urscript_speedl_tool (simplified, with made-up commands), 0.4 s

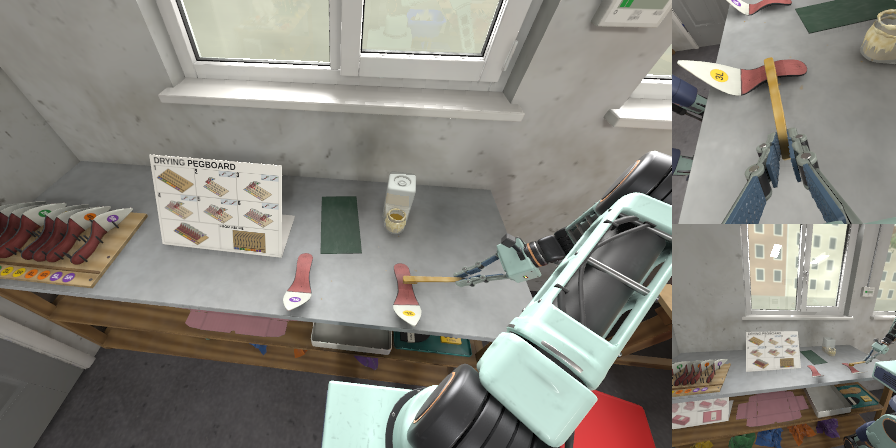R 374 714 412, -67 74 7, 1 -9 100, 13. Base. Head 6 49. Camera 761, 0 75 66, 100 0 0

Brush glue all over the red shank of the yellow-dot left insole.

speedl(in_tool([0.049, 0.001, 0.053, 0.00, -0.01, 0.00]), a=5)
rq_move(238)
set_base([0.000, 0.000, 0.000])
set_head([0.00, 0.00])
